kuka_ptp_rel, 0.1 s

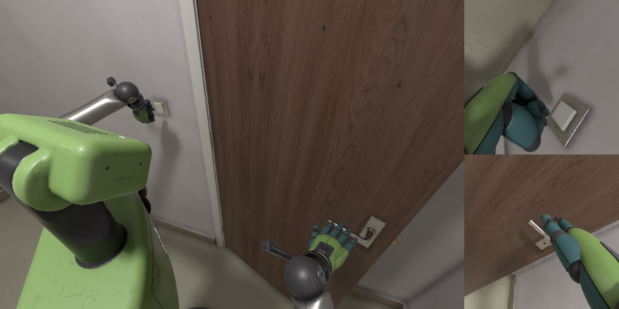R joints 60 41 -60 128 36 -80 41, 509 -78 1063, 29 -2 -96, 82 51 24, 30, tips 56 104 75, 27 143 97, 4 154 102, -18 145 98, -40 123 85. L joints 85 140 -64 125 -106 88 17, 158 695 1217, 62 70 -36, 54 -5 84, 0, tips 21 -44 80, 17 -48 125, 6 -44 74, -10 -40 66, -22 -39 60. Camera 202 -253 1670, 25 73 -64, 94 -35 -4

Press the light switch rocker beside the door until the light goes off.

R: GRIP(30.1)
L: PTP_REL {A1 0.15, A2 -0.92, A3 -1.00, A4 -1.46, A5 -0.93, A6 -1.16, A7 0.12}
